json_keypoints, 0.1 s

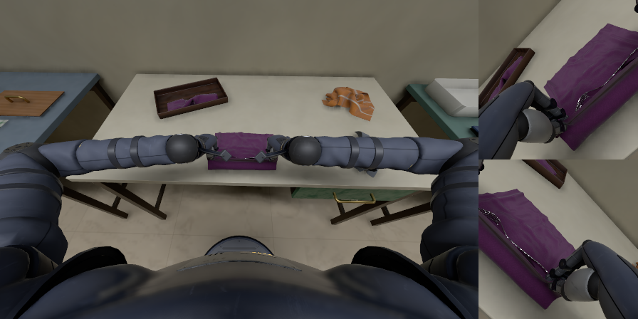R 450 -119 901, 4 1 -100, 98 20 4, 0, tips 15 43 125, 26 48 125, 6 51 127, -10 43 56, -22 42 51. L 454 99 902, 4 -1 -100, -98 21 -4, 0, tips 14 -42 125, 24 -49 125, 6 -49 126, -10 -43 56, -22 -42 51. Base. Head 0 57. Camera 120 0 1402, 54 0 -84, 0 -100 0
{"right": {"points": [445.4, -120.2, 1020.8, 440.2, -121.2, 900.5, 459.8, -117.2, 901.3], "thumb": [15.5, 43.0, 124.8], "index": [26.4, 47.8, 125.0], "middle": [6.2, 51.3, 126.7], "ring": [-10.4, 43.0, 55.8], "little": [-21.8, 41.6, 50.9]}, "left": {"points": [449.9, 99.5, 1021.8, 444.4, 100.8, 901.5, 463.9, 96.6, 902.3], "thumb": [14.3, -42.4, 124.5], "index": [23.7, -49.0, 125.3], "middle": [5.5, -48.7, 126.2], "ring": [-10.0, -43.3, 55.8], "little": [-21.9, -41.8, 50.7]}, "base": [0.0, 0.0, 0.000], "head": [0.000, 1.001]}

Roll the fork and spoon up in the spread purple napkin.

{"right": {"points": [442.1, -120.0, 1020.6, 436.7, -121.2, 900.3, 456.5, -117.1, 901.1], "thumb": [18.5, 72.7, 110.2], "index": [18.9, 34.6, 118.5], "middle": [4.4, 34.4, 116.9], "ring": [-10.5, 42.7, 55.8], "little": [-21.4, 41.5, 51.2]}, "left": {"points": [446.4, 100.5, 1022.1, 440.6, 101.9, 901.9, 460.2, 97.7, 902.5], "thumb": [18.6, -71.3, 110.2], "index": [18.9, -33.7, 117.9], "middle": [4.7, -34.1, 116.8], "ring": [-9.8, -43.6, 55.4], "little": [-21.4, -41.6, 50.9]}, "base": [4.0, 0.0, 0.000]}
